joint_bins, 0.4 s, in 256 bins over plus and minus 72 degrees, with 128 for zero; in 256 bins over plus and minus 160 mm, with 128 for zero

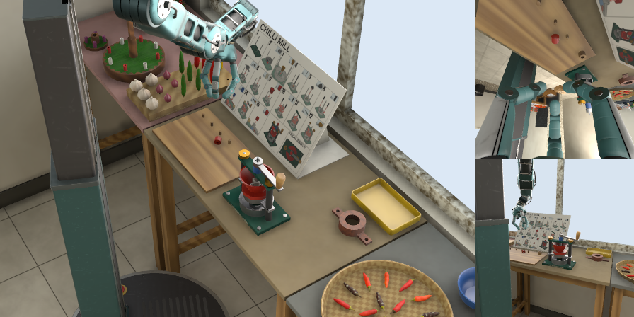R joints -54 38 44 29 -103 116, 276 318 192, -19 -56 -81, 69 -66 30, 33, tips 0 -25 152, 22 13 152, -21 12 153. Torso joints 821. Base. Camera 38 -1448 1590, 12 72 -68, 99 -17 0

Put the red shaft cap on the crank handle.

128 129 125 128 130 127 56 128 128 128 128 128 128 128 128 128 98 128 128 128
